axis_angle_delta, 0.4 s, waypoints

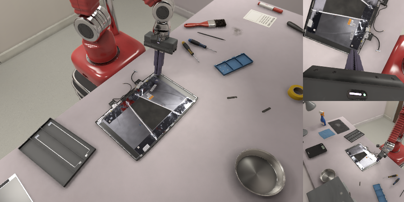R 349 59 26, 5 -22 -97, -97 -23 0, 3. Camera 797 -412 720, -43 39 -82, 74 67 -6

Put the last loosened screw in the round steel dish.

position: 2.7 -0.7 4.2; rotation: -0.19 -0.24 0.95 1.1; gripper: 0.6
